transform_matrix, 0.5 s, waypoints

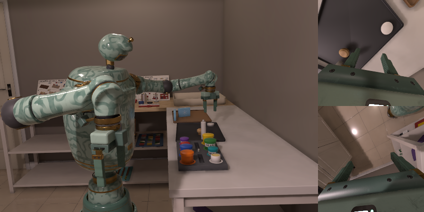R 341 -563 193, 1 0 -100, -1 100 0, 110. L 490 547 130, 0 0 -100, 79 61 0, 62. Base. Camera 656 -1161 490, -28 94 -19, 96 28 -4
right matrix: -1.000 -0.008 0.010 0.341 -0.008 1.000 -0.004 -0.563 -0.010 -0.004 -1.000 0.193; gripper: 0.110
left matrix: -0.613 0.790 -0.004 0.490 0.790 0.613 -0.001 0.547 0.001 -0.004 -1.000 0.130; gripper: 0.062
base: 0.000 0.000 0.000

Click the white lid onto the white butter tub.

right matrix: -1.000 -0.008 0.009 0.341 -0.008 1.000 -0.005 -0.563 -0.009 -0.005 -1.000 0.192
left matrix: -0.792 0.611 -0.002 0.485 0.611 0.792 0.001 0.632 0.002 0.000 -1.000 0.070
